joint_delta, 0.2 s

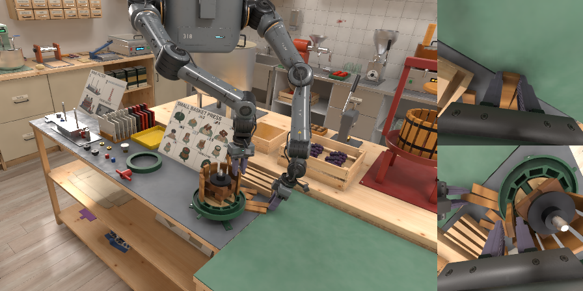R joints 67 -10 -112 62 -64 -12 -23, 401 90 180, 0 0 -100, 12 -99 0, 24. L joints 53 22 -122 42 -30 24 11, 433 243 17, -13 -32 -94, 92 -38 0, 29. Torso joints 747. Base. Camera 1358 -256 817, -86 23 -46, 23 97 5

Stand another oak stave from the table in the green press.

R507503506511492499506500 L506507500507497501498491 B500500500
